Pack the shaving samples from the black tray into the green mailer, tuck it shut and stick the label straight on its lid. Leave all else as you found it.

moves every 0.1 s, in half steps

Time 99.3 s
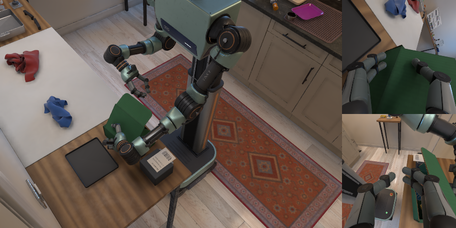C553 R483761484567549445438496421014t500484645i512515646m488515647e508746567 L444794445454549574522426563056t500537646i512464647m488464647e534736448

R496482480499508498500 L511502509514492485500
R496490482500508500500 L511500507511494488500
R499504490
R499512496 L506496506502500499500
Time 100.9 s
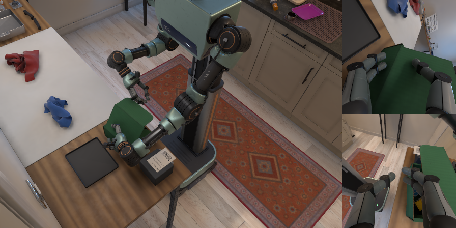C553 R482774483561557445445481419015t500484645i512515646m488516647e512745565 L445794446455546576514419557056t500537645i512464647m488464647e533735447

hold
hold
hold
R499522498501498502500m500501500
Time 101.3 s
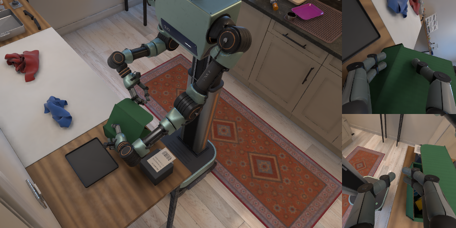C553 R482774483561558446445481418015t500484645i512515646m488516647e513745565 L445794446455546576514419557056t500537646i512464647m488464647e533735447

R497542497499496504500
R491548491m500501500
R484542484
R477532476503500497500m500501500
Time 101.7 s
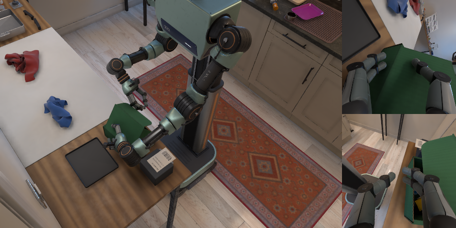C553 R480783481561559446447479418014t500484645i512515646m488515647e510746564 L445794446455546576514419557056t500537646i512464647m488464647e533735447

R473524469508500493500
R473514471513500489500
R477506474515500487500
R487502485510500492500
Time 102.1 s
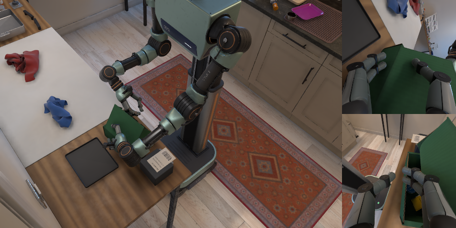C553 R475786474565558451446490416014t500484645i512515646m488514646e501747556 L445794445455546576514419557056t500537646i512464647m488464647e533735447

hold
R503500501502500499500
hold
hold
